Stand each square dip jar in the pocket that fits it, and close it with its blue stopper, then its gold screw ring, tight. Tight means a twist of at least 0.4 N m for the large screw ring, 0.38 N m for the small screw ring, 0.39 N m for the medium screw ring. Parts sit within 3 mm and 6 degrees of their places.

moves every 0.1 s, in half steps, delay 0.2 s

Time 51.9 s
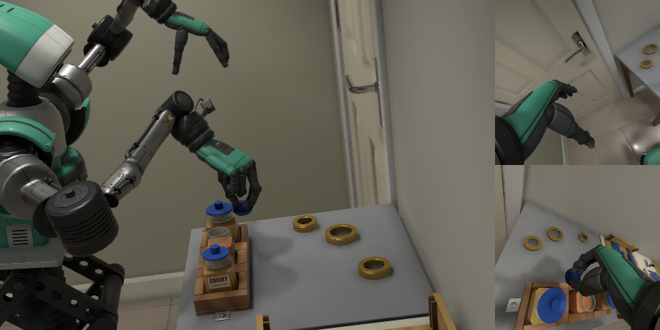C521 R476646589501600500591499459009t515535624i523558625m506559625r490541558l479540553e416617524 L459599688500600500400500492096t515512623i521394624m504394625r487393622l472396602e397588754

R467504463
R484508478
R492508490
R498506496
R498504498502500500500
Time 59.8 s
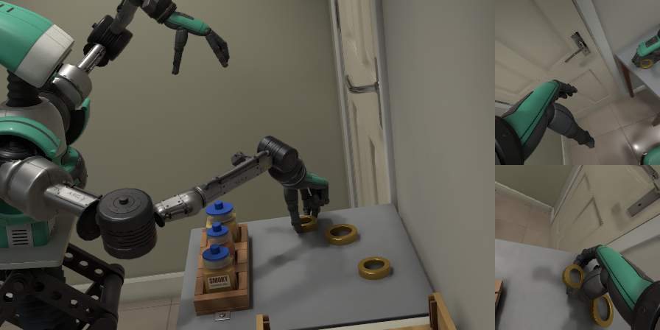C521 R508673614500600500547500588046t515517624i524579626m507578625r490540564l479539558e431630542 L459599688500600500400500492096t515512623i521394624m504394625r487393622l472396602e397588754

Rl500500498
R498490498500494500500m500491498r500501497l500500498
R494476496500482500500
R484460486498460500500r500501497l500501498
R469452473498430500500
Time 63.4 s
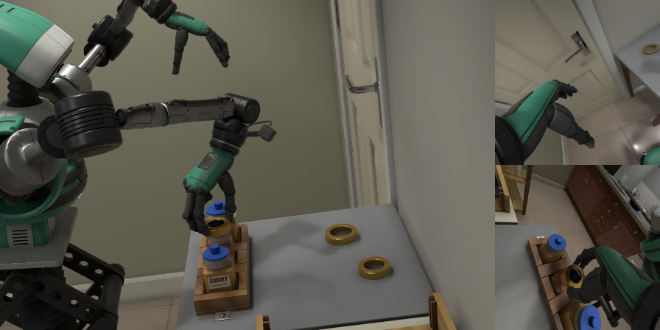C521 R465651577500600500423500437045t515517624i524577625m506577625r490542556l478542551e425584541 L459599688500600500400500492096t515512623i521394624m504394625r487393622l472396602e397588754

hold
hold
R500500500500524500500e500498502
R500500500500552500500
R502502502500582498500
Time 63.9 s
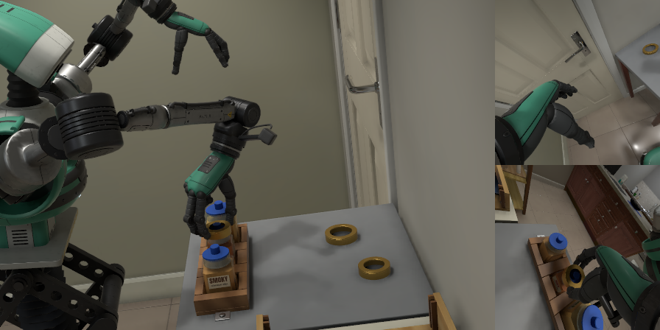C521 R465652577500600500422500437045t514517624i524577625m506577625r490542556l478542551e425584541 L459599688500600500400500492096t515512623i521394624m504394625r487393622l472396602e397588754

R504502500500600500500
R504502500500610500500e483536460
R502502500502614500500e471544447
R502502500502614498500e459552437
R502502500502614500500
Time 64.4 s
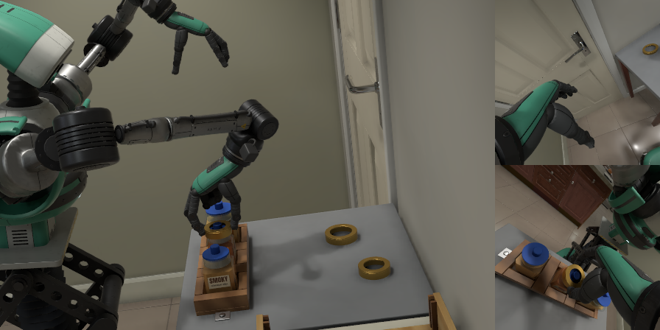C521 R465652577500600500401500511045t514517624i524577625m506577625r490542556l478542551e423589537 L459599688500600500400500492096t515512623i521394624m504394625r487393622l472396602e397588754

R504502498500612500500
R504502498500612500500
R502502498500614498500
R502502498502614498500
R502502498502614498500
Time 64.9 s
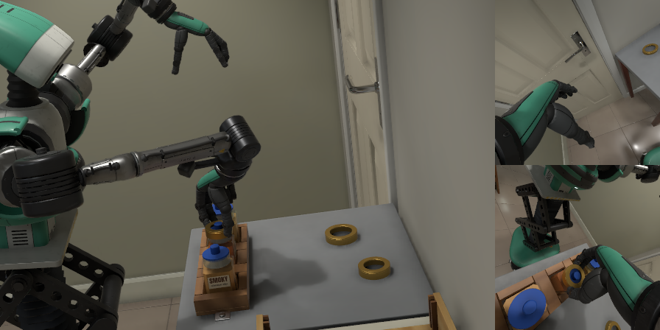C521 R466652576499600499455500589045t514517624i524577625m506577625r490542556l478542551e409599522 L459599688500600500400500492096t515512623i521394624m504394625r487393622l472396602e397588754

R500502500500612498500
R500502500500612500500
R500502500500612500500t502518497r499501500
R500502500500614500500
R498502500500614498500
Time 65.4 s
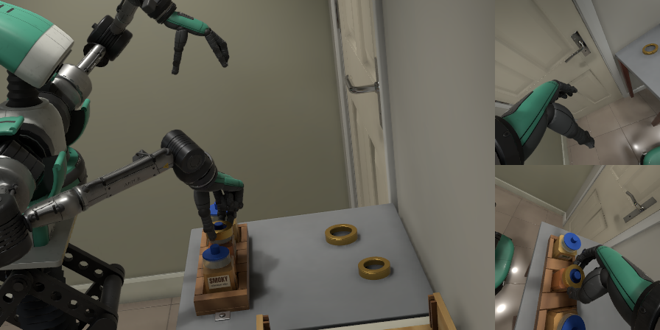C521 R466652576499600500550501587045t514517624i524577625m506577625r490542556l478542551e387612512 L459599688500600500400500492096t515512623i521394624m504394625r487393622l472396602e397588754

R500502500500614498500
R500502500500612500500
R500502500498614500500
R500502500498614500500e584436520 Le500502500
R500502500498614500500
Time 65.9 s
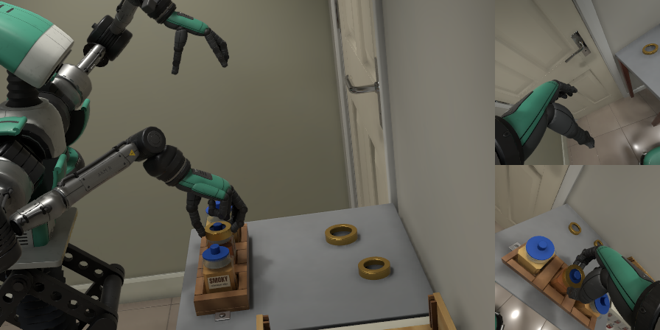C521 R465652576499600500600501507045t514517624i524577625m506577625r489543556l478542551e382615511 L458599688500600500400500492096t515512623i521394624m504394625r487393622l472396602e397588754

R500502498498614502500
R500502500498616502500
R500502500496616502500t504518497e602430574
R500502498496616502500
R500502500498614504500e571462569
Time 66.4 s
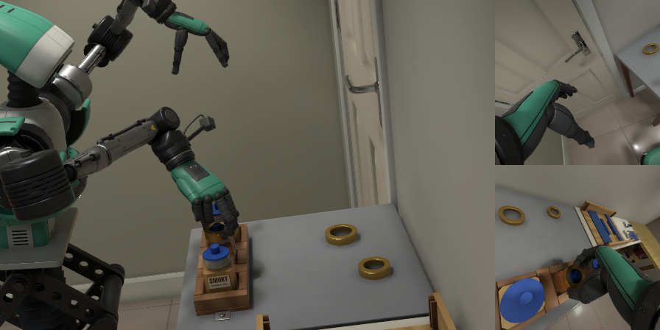C521 R465652576501600502568501426045t514517624i524577625m506577625r489543556l478542551e405598520 L459599688500600500400500492096t515512623i521394624m504394625r487393622l472396602e397588754

R500502500498614504500e555462565
R500502500498610502500t502514498i499494500m500494499e541458561
R500500500498586502500t501505500i500498500m500498500e525466546
R500502502500556502500t500499500i500501500m500501500e507448542
R500502500500540502500t500498500i500501500m500501500e495414564
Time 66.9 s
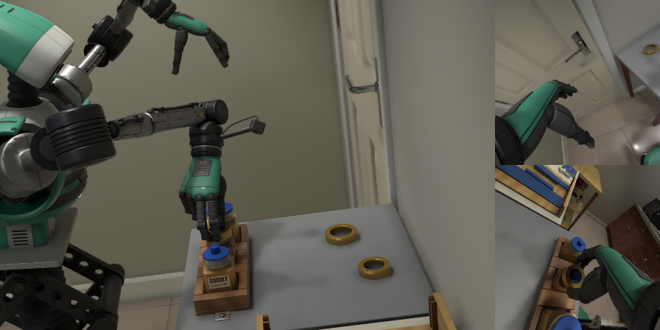C521 R465653577501600500469500405045t514517624i524577625m506577625r489543556l478542551e422587536 L459599688500600500400500492096t515512623i521394624m504394625r487393622l472396602e397588754

R500498498500530500500t500498500i500502500m500502500e489418562
Rt501498500i500502500m500502500
R500498500t501495500i500504500m500504500r500499501l500499501
Rt501496500i500503500r500500503
Rr500499504l501498505
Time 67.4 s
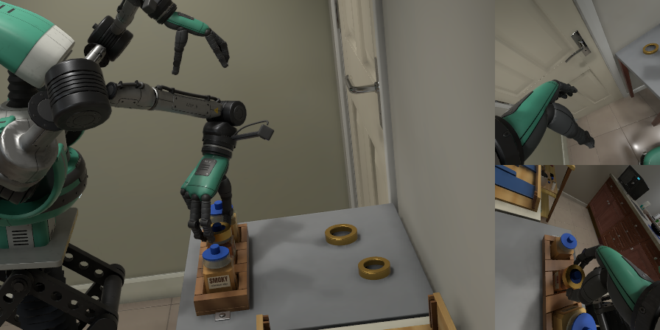C521 R465653577500600500445500416052t514513625i524580625m506580625r489543556l478542551e421573548 L459600689500600500400500492096t515512623i521394624m504394625r487393622l472396602e397588754

R500496500500494500500l501499504
R500490502500474500500t500501500r500498506l501499506
R500484502500448500500
R498484500500418502500r500498503l501499504e473504463
R496488498500398502500r500500502l500500502e469530435
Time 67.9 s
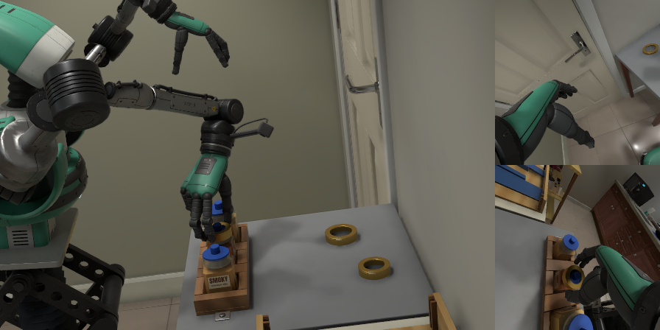C521 R465652577500600500455500411057t515510625i524582625m506582625r490541563l478540557e421572547 L459599688500600500400500492096t515512623i521394624m504394625r487393622l472396602e397588754

R498494498500388500500r500500502e462556415
R498498498502388500500e452572407
R500500500502386500500e440590405
R500500500500386498500l501500500e428608409
R500500500500386498500e416618420
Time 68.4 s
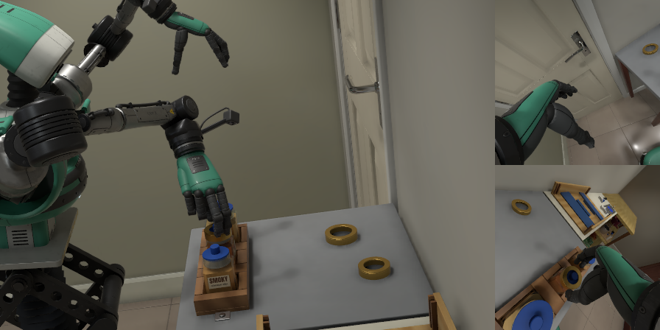C521 R465649576499600501543501409057t515511625i524582625m506583625r490540566l478539560e412581531 L459599688500600500400500492096t515512623i521394624m504394625r487393622l472396602e397588754

R500500500500388498500
R502500498502388498500
R502500500502386498500
R502500500502386500500
R504498500502388500500
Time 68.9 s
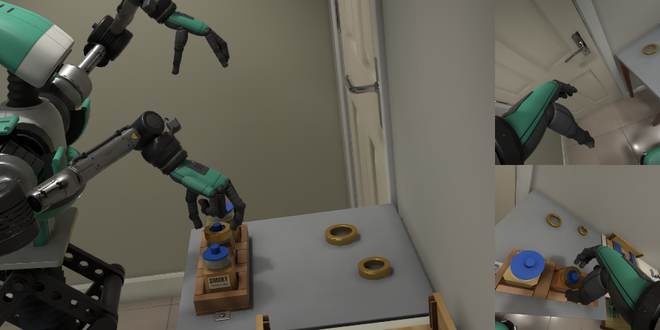C521 R465650576499600500599500486057t515511625i524582625m506583625r490540566l479539560e391607513 L459599688500600500400500492096t515512623i521394624m504394625r487393622l472396602e397588754

R504500498502388500500
R504500500502388498500
R504500500504388500500
R504498500502388500500
R504498502502386500500
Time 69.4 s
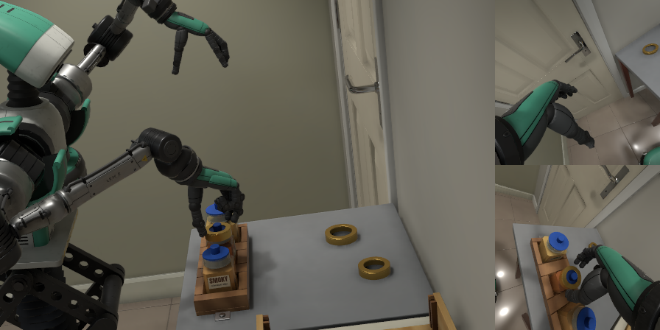C521 R466650576500600498567501575057t515511625i524582625m506583625r490540566l479539560e382615511 L459599688500600500400500492096t515512623i521394624m504394625r487393622l472396602e397588754

R502500504502386500500
R502500504500386500500e591446538
R502500502500386500500
R502498502500386500500
R500500502500388500500e583466558
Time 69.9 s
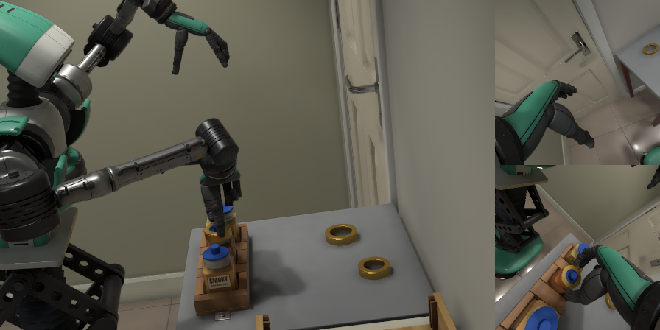C521 R466650576500600500484500599057t515511625i524582625m506583625r490540566l479539560e400604516 L459599688500600500400500492096t515512623i521394624m504394625r487393622l472396602e397588754

R498500502500388500500
R498500500498386500500e561474557
R498500500498386500500e553476555
R498500500498386498500
R498506500498386498500e529478539
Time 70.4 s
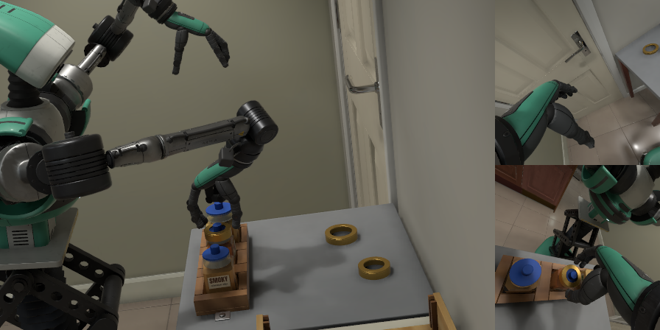C521 R466649577500600501405500531057t515511625i524582625m506583625r490540566l479539560e419596530 L459599688500600500400500492096t515512623i521394624m504394625r487393622l472396602e397588754

R498510500498390500500e517472532
R498516500498408500500e510476524
R498518500500432500500t500503500i500496500m500497500e504490510
R498514498500464500500t500505500i500495500m500495500
R500508498i500495500
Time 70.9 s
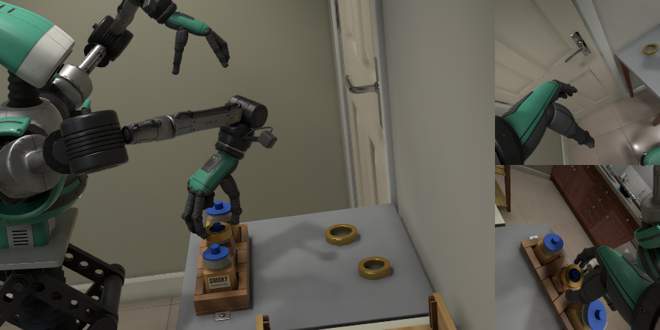C521 R466652577500600500417500445057t515511625i524582625m506582625r490540566l479539560e426591539 L459599688500600500400500492096t515512623i521394624m504394625r487393622l472396602e397588754

Rt500504500i500501500m500495500
R500502500500500500500t500504500m501500500
Ri500497500m500498500r500500499
R500500500t501510499i499493500m500495499r500500497l500500498
Rt501516497i499490499m499491498
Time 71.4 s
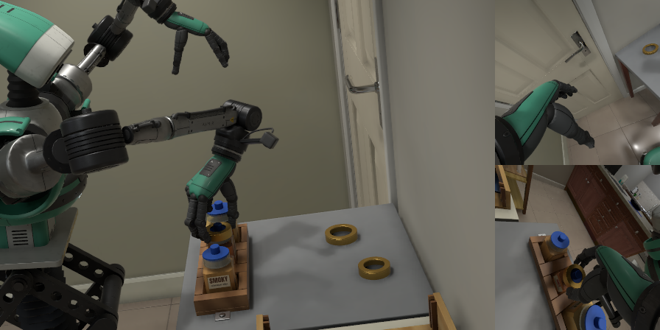C521 R465653577500600500423500437049t515515625i524580625m507579625r490540566l479539560e426590539 L459599688500600500400500492096t515512623i521394624m504394625r487393622l472396602e397588754

R500500500500514500500t502525494i499487498m500487496r500500497l501500497
R500500500500534500500t502527493i499487497m500486496r500500497
R502500500500562500500t502528493i499485497m500484496l501501498
R502500500500584498500t502526493m499485496r500500497l500500498e494508488
R502500500500598498500t502525494i498486498l500500498
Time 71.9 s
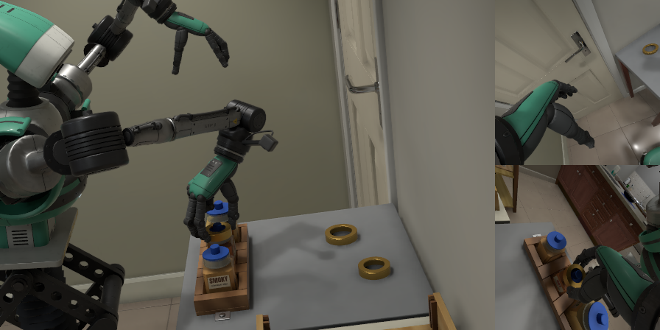C521 R465653577499600500417500445045t515518624i524577625m507578625r490540563l479539557e426591539 L459599688500600500400500492096t515512623i521394624m504394625r487393622l472396602e397588754

R502500500500600500500t502522495i498488498m499487497r500501497l500500498e475508470
R504502500500602500500t502520496i498489499m500489498r500501497l500501498
R504502500500602500500t502518497i499490499m500490498l500501498
R504502500502602498500t502516497i499491499r500501498l500501498
R502502498502600498500t501515498
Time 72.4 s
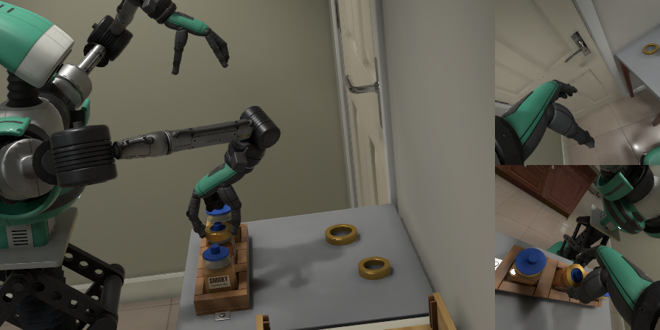C521 R466654577500600500403500522045t515518624i524577625m506578625r490541559l478540553e422594533 L459599688500600500400500492096t515512623i521394624m504394625r487393622l472396602e397588754

R502502498500600498500t501514498m500491498r500501499l500501499e431542441
R502502498500602500500t500516497m500490498r500501499
R502502498500602500500t501525494i499487498m500487497
R502502498500602498500t502529493i498485498m499485496
R500502500500590498500t502530492i498485497m499484496
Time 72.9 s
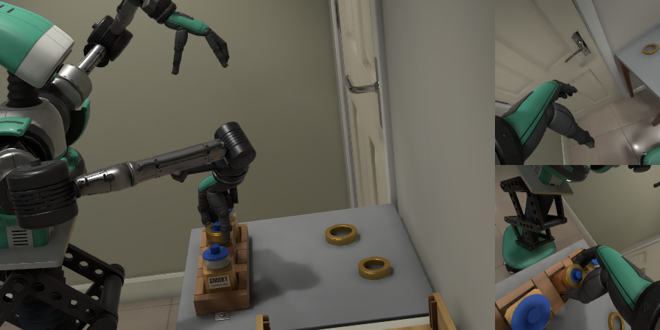C521 R466654576500600500456500590046t516517624i524577625m507577625r490542556l478542551e407602520 L459599688500600500400500492096t515512623i521394624m504394625r487393622l472396602e397588754

R500502500502572498500
R500502500500554500500
R500500500500542500500
R500500500500536500500
R500502500500534500500
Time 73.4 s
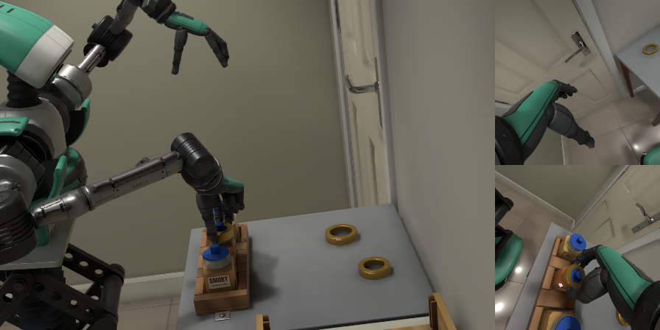C521 R466654576500600500529500596044t515517624i524576625m506577625r490542556l478542551e390611512 L459599688500600500400500492096t515512623i521394624m504394625r487393622l472396602e397588754

R500502500500534500500
R500500500500534500500
R500500500500528500500
R502500500502518498500
R500500500502512498500
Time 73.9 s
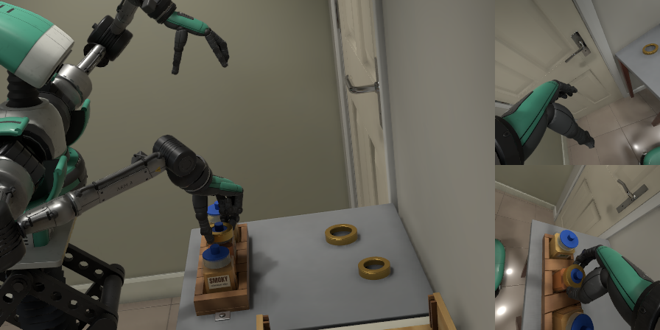C521 R466654576500600499556501583044t515517624i524576625m506577625r490542556l478542551e384614511 L459599688500600500400500492096t515512623i521394624m504394625r487393622l472396602e397588754

R500500500500512500500
R500500500500512500500
R502500502500510500500
R502500500500516500500
R500500500500526500500
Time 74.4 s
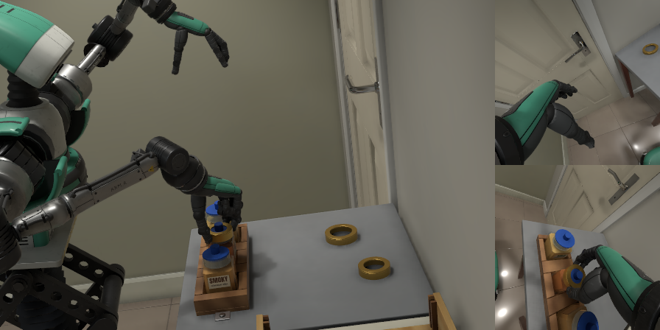C521 R466654576500600500565500576044t515517624i524576625m506576625r490542556l478542551e382615511 L459599688500600500400500492096t515512623i521394624m504394625r487393622l472396602e397588754

R500500500500532500500
R500500500502534500500
R500500500500534500500
R500500500500534498500
R500500502500534498500
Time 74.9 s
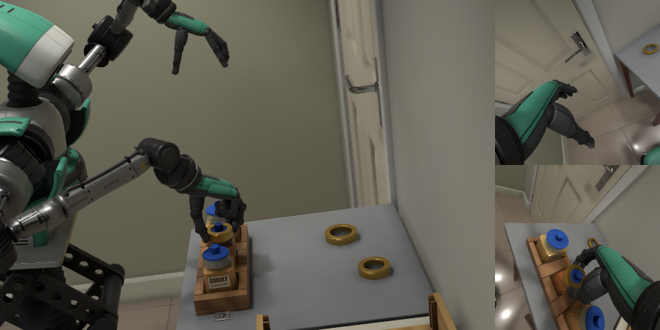C521 R466654576500600500580500560044t515517624i524576625m506576625r490542556l478542551e381616511 L459599688500600500400500492096t515512623i521394624m504394625r487393622l472396602e397588754

R500500500500534500500
R500500500500532500500
R500500500500534500500
R500502502500534500500
R500500500500534500500
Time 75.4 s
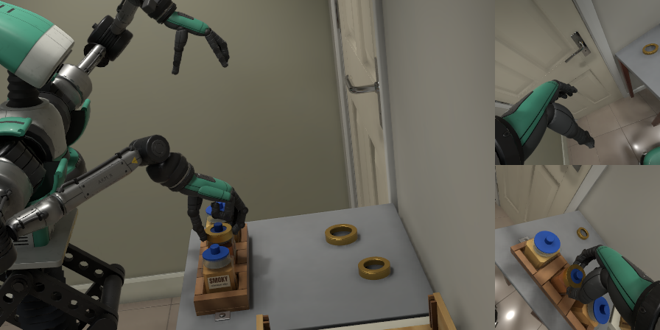C521 R466654576500600499594500534044t515517624i524576625m506576625r490542556l478542551e380616510 L459599688500600500400500492096t515512623i521394624m504394625r487393622l472396602e397588754

R500500500500534500500
R500500500500534500500
R500500500500534500500
R500500500500534500500
R500500500500528500500
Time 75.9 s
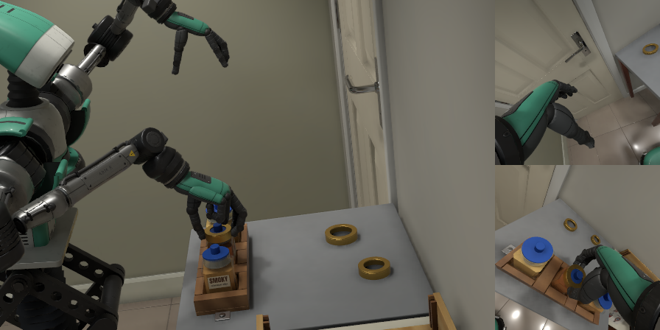C521 R465654576500600500600500502044t513517624i524576625m506577625r490542556l478542551e384614511 L459599688500600500400500492096t515512623i521394624m504394625r487393622l472396602e397588754

R500500500500488500500t507530492r500501499
hold
Rt509530492
hold
hold
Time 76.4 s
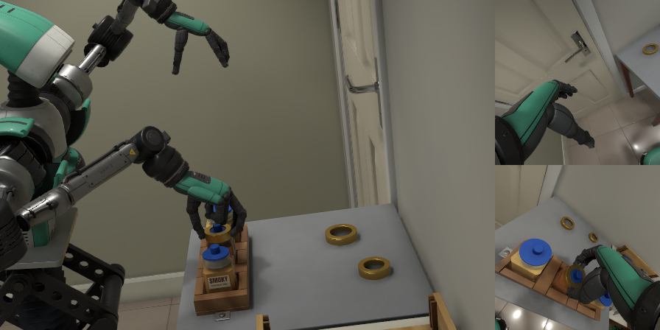C521 R465654576500600500600500499044t514517624i524576625m506576625r490543556l478542551e385613511 L459599688500600500400500492096t515512623i521394624m504394625r487393622l472396602e397588754

R500500498500498500500t502516497i499493499m500492498
R502500496500494500500t499500500i500500501m500500501
R502500496500494500500t500499500i500501500m500501500
R500500498500496500500t500511499i499497500m500496499r500497510l501497508
R500500500500496500500t502530494i498488498m500488496r500497508l501498506
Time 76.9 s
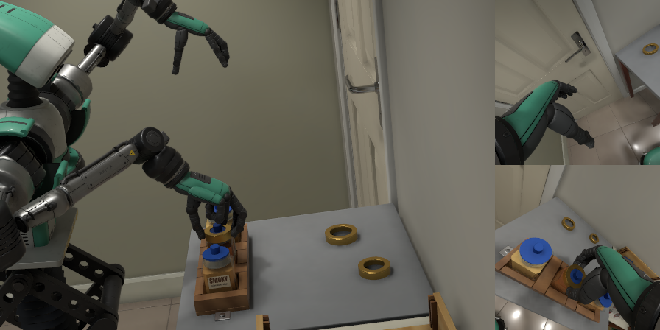C521 R465654576500600500600500502047t515515624i524577626m506577626r490543556l478542551e384614511 L459599688500600500400500492096t515512623i521394624m504394625r487393622l472396602e397588754

R500500500500496500500t504545485i498479495m499480493r500499504l501499503
R500500500500500500500t505548482i498476494m499477492r500500497l501501498
R500500500500504500500r500500497
R500500500500508500500r500500497l500500498
R502500500500512500500m500477492r500500497l500500498
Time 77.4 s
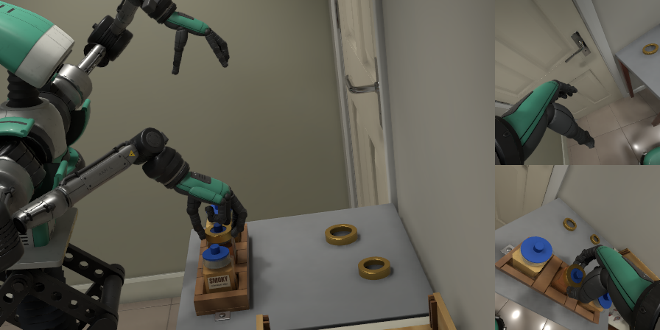C521 R465654575500600500600500504044t515518625i524576625m506577625r490541561l479540555e384614511 L459599688500600500400500492096t515512623i521394624m504394625r487393622l472396602e397588754

R502500498500514500500l500500498
R502500498500514500500
R500500498500514500500t507545482i496478494r499501498l500501498
R500500498500514500500t507544483m499478492
R502500498500514500500t508543484i497479495m499478493
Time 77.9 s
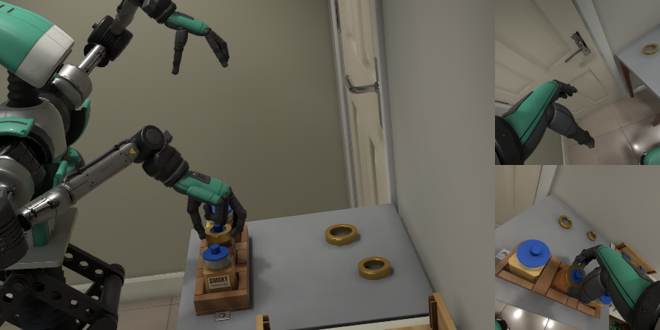C521 R465654576500600500600500494043t513518625i525575625m506577625r491540558l479540553e386613511 L459599688500600500400500492096t515512623i521394624m504394625r487393622l472396602e397588754

R502500498500514500500t508542485m499479493r500502499l500501499
R500500498500512500500t509542485i497480495m500479493
R500502498500512500500t510541485
R502502498498512500500t511541486i496481495
R502500498498512500500
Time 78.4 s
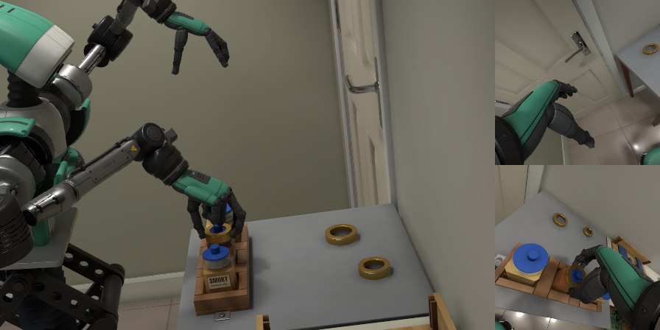C521 R465654576500600500599500484043t511518624i525575625m506577625r490543556l478542551e388612512 L459599688500600500400500492096t515512623i521394624m504394625r487393622l472396602e397588754

R500500498500510500500
R500500498500508500500
R500500498500508500500t511541486m499480494
R500500498500508500500
R500500498500508500500
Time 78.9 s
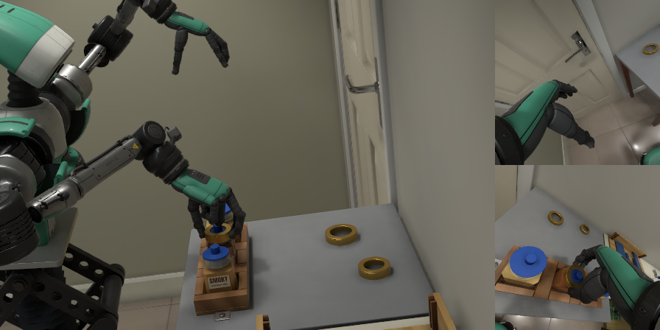C521 R465654576500600500597500477044t512518624i525575625m507577625r490543556l478542551e390611512 L459599688500600500400500492096t515512623i521394624m504394625r487393622l472396602e397588754

R500502498500510500500t513541485
R502502498500510500500
R500500498500510500500
R500500498500508500500
R502500498500508500500
